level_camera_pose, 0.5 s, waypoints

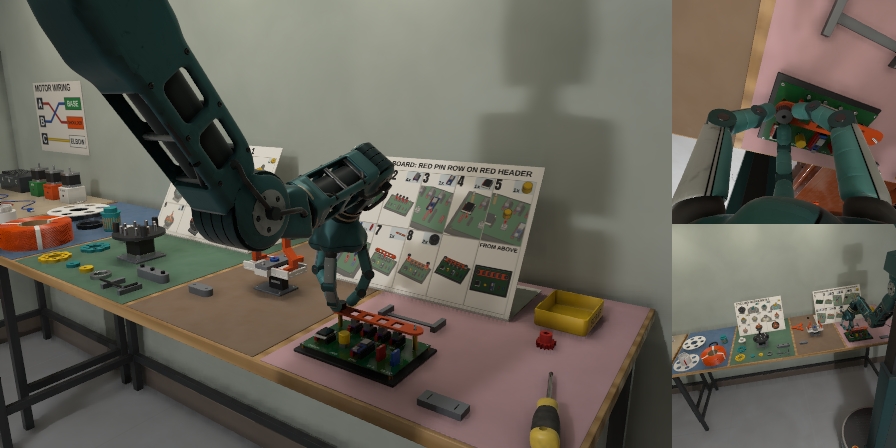R 1 349 870, 1 100 0, 67 -1 -74, 23, tips 0 -20 151, 17 10 152, -16 10 152. Base. Camera 414, 0 24 97, 100 2 0
R500587468501600500567499426023t500500500i500500500m500500500 B500500500

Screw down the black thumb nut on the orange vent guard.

R500587468501600500599499511023i499500500m500501500
